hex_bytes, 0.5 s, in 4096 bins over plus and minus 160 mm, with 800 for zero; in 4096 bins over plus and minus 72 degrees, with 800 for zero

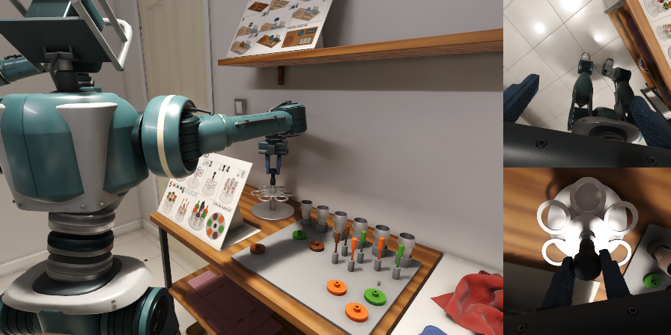R 83 332 1085, 0 100 -1, 95 0 -30, 30. L -529 122 908, 0 100 0, 100 0 -8, 110. Base. Camera 511, 0 28 96, 100 1 0

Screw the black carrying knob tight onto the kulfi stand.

8018038478007FF909FFF800800800800800800000800800800
